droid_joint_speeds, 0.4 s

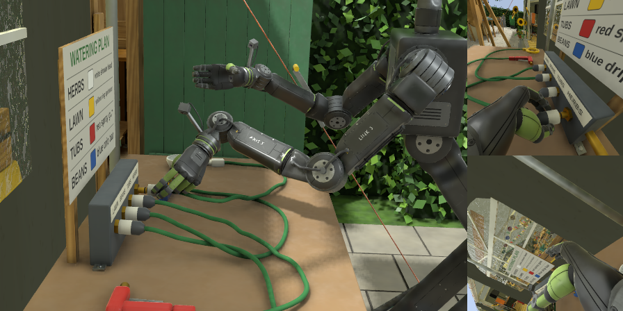R joints 36 26 -22 93 97 -35 47, 581 -66 309, -1 99 16, 100 1 -3, 96, tips 15 -12 123, 21 106 124, 4 106 125, -13 107 122, -28 104 102. L joints 38 11 -22 75 -30 -90 125, 647 310 76, 68 11 -73, 17 -99 0, 23, tips 14 -27 125, 24 -64 126, 6 -65 125, -10 -43 56, -22 -42 51. Torso joints 413. Camera 265 1732 600, 14 -95 -28, -99 -15 3

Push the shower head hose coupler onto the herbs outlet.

[0.00, 0.00, 0.00, 0.00, 0.00, 0.00, 0.00, 0.00, 0.000, 0.000, 0.000, 0.000, 0.000, 0.000, 0.000, 0.000, 0.000, 0.000, 0.000, 0.000, 0.000, 0.000, 0.000, 0.04, -0.01, 0.00, -0.09, 0.00, 0.04, 0.01, 0.92, 0.000, 0.000, 0.000, 0.000, 0.000, 0.000, 0.000, 0.000, 0.000, 0.000, 0.000, 0.000, 0.000, 0.000, 0.000, 0.000]
